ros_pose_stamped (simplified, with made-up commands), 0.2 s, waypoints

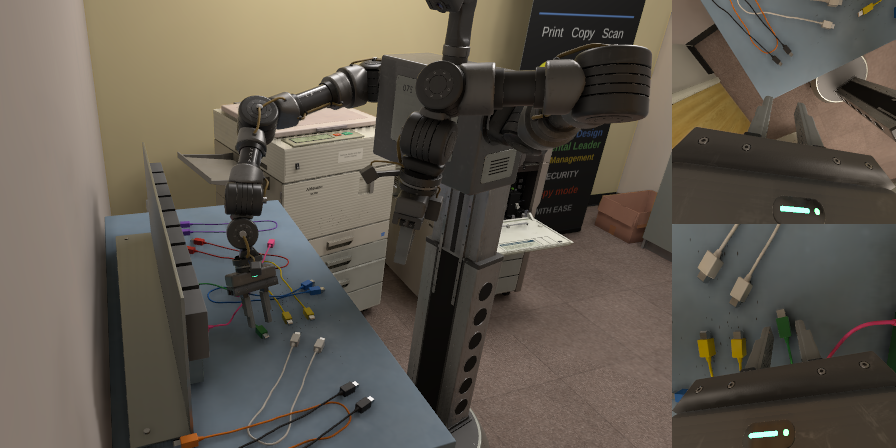R 581 -12 38, 1 41 -91, 100 -3 0, 32. L 481 321 349, 5 -7 -100, -81 -58 0, 32. Base. Camera 1095 905 789, -56 -71 -43, -80 59 6
right_pose: {position: {x: 0.5809, y: -0.0121, z: 0.0382}, orientation: {x: -0.702, y: -0.681, z: -0.149, w: 0.147}}
right_gripper: {position: 0.0317}
left_pose: {position: {x: 0.4810, y: 0.3212, z: 0.3487}, orientation: {x: 0.889, y: -0.456, z: 0.038, w: 0.018}}
left_gripper: {position: 0.0317}
base: {forward: 0.0000, left: 0.0000, turn_left: 0.000}

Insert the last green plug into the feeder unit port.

right_pose: {position: {x: 0.5810, y: -0.0102, z: 0.0200}, orientation: {x: -0.701, y: -0.680, z: -0.154, w: 0.147}}
left_pose: {position: {x: 0.4810, y: 0.3211, z: 0.3487}, orientation: {x: 0.889, y: -0.456, z: 0.038, w: 0.018}}
base: {forward: 0.0000, left: 0.0000, turn_left: 0.001}
